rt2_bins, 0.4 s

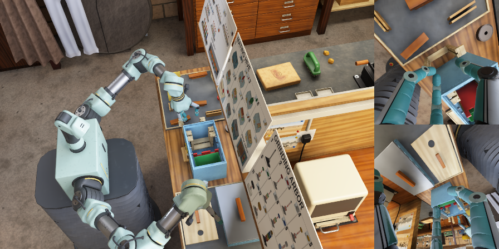R 484 -321 229, 13 34 -93, -50 84 23, 101, tips 0 -109 130, 29 16 146, -29 17 147. L 498 159 129, 16 0 -99, 99 0 16, 31, tips 0 50 147, 9 -5 147, -9 -5 147. Base. Camera 414 -936 1527, 5 60 -80, 98 -16 -7

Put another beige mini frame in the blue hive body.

0 128 128 128 128 128 128 72 128 128 128 128 128 128 128 128 128 131 128 120 129 164 127 199 128 128 128 128 128 128 128 128 128 128 128 128
